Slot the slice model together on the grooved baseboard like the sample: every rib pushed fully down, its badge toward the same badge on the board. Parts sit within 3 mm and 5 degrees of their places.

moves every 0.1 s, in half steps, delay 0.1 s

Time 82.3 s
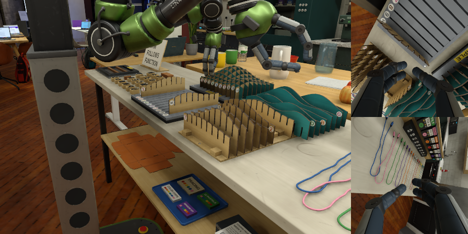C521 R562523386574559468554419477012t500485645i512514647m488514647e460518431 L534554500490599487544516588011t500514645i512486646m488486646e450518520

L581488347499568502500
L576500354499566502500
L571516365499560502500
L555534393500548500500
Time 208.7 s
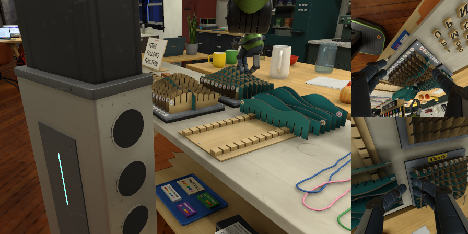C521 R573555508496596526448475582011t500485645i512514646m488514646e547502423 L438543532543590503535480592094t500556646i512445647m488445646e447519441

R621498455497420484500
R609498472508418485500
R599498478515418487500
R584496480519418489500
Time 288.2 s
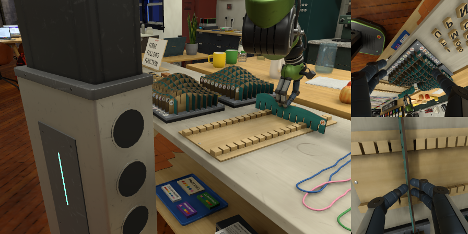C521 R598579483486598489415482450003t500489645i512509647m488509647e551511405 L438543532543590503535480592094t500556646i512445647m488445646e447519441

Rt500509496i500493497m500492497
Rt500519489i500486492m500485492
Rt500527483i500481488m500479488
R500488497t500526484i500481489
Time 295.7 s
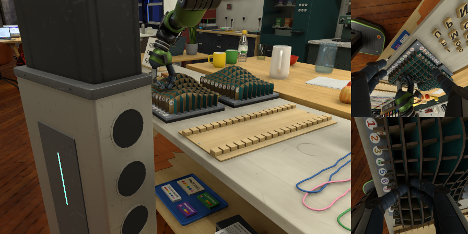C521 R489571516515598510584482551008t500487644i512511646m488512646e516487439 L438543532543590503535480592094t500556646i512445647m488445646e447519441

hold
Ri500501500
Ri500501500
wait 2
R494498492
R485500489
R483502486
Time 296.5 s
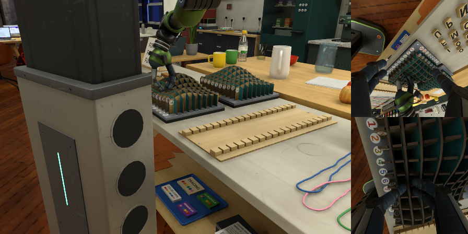C521 R489571515515598510585482551012t500485646i512514646m488514647e516487439 L438543532543590503535480592094t500556646i512445647m488445646e447519441

R484504487
R490504490
R494506492
Rt500499500
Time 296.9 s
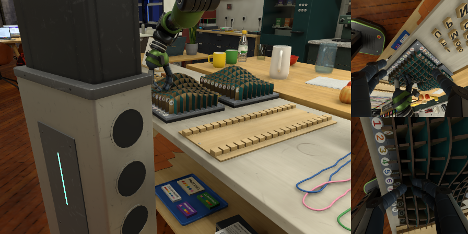C521 R486572514515598510585482550011t500486645i512514647m488514647e514488437 L438543532543590503535480592094t500556646i512445647m488445646e447519441

R499504496
R502494496t500497500
R502480496t500496501m500499499
R502456496
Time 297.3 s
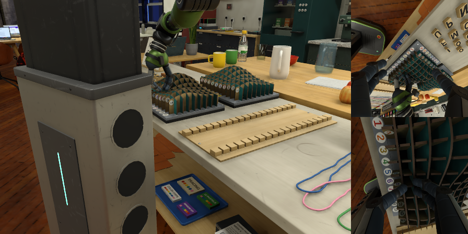C521 R486572514515598510585482551012t500486645i512515647m488515647e514488438 L438543532543590503535480592094t500556646i512445647m488445646e447519441

R504430499t500495501i500503500m500504500
R525408505500504500500t500488500i500512500m500513500
R551400518500510500500t500485500i500516500m500516500
R591424528500518500500
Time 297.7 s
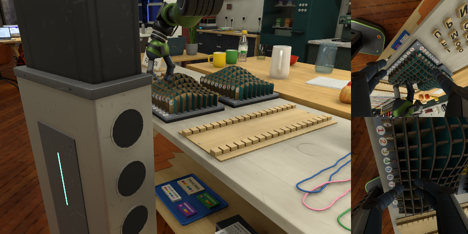C521 R489559515515598510585482549032t500474646i512523647m488523647e517492435 L437543532543590503535480592094t500556646i512445647m488445646e447519441

R620456535501524502500
R643484535500528500500
R651494528500530500500
R653486519500530500500
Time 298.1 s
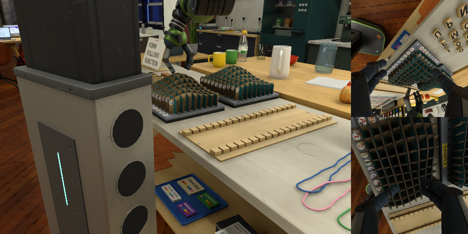C521 R507553521515599508591483538045t500468646i512530647m488530646e523491436 L438543532543590503535480592094t500556646i512445647m488445646e447519441

R650474508500530500500
R644458498500526500500
R633448491500524497500
R615446485500520497500
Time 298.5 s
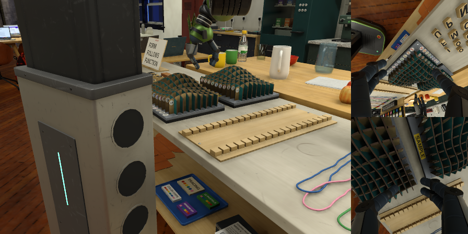C521 R532549522516599505596484523045t500468646i512531647m488530646e534491437 L438543532543590503535480592094t500556646i512445647m488445646e447519441

R595452483500518497500
R568464485499514498500
R545476489
R524486491500504500500
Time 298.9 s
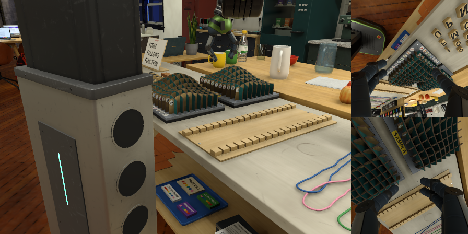C521 R547542520517598503598483513045t500468646i512531647m488530646e542492436 L438543532543590503535480592094t500556646i512445647m488445646e447519441

hold
hold
hold
hold
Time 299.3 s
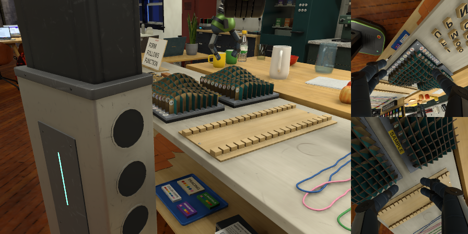C521 R549541520517598503598483512045t500468646i512531647m488530646e543492435 L437543532543590503535480592094t500556646i512445647m488445646e447519441

hold
hold
hold
hold
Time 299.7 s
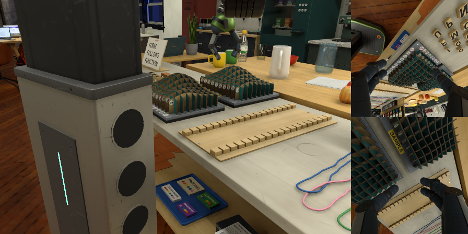C521 R549541520517598503598483512045t500468646i512531647m488530646e543492435 L438543532543590503535480592094t500556646i512445647m488445646e447519441

hold
hold
hold
hold
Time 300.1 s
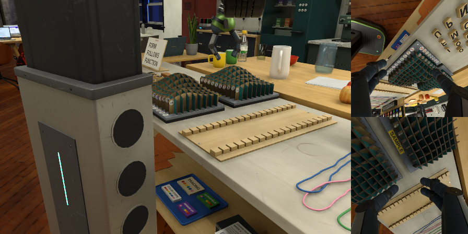C521 R549541520517598503598483512045t500468646i512531647m488530646e543492435 L438543532543590503535480592094t500556646i512445647m488445646e447519441

done
